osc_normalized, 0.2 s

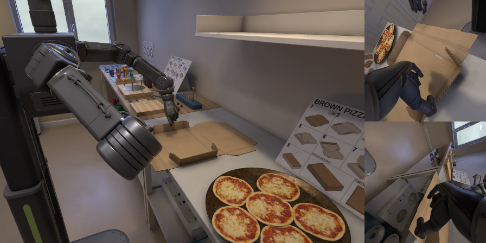R 304 -117 896, 49 -7 -87, 6 100 -5, 32, tips 12 8 91, 13 70 92, 5 36 62, -9 34 56, -18 33 50. L 505 133 922, 18 26 -95, 16 94 29, 32, tips 13 -9 91, 13 -70 92, 5 -37 62, -8 -34 55, -18 -33 50. Base. Camera 133 -840 1380, 38 83 -40, 91 -41 0

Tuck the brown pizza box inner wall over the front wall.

[0.000, -0.013, -0.044, -0.006, -0.067, -0.003, 0.03, 0.002, -0.047, 0.054, 0.000, 0.055, 0.062, 0.000, 0.000, 0.000, 0.000, 0.000, 0.000, 0.000, 0.000, 0.000, 0.015, -0.010, -0.077, 0.000, 0.000, 0.000, 0.03, -0.004, 0.041, 0.050, -0.006, -0.050, 0.063, 0.000, 0.000, 0.000, 0.000, 0.000, 0.000, 0.000, 0.000, 0.000, 0.000, 0.000, 0.000]
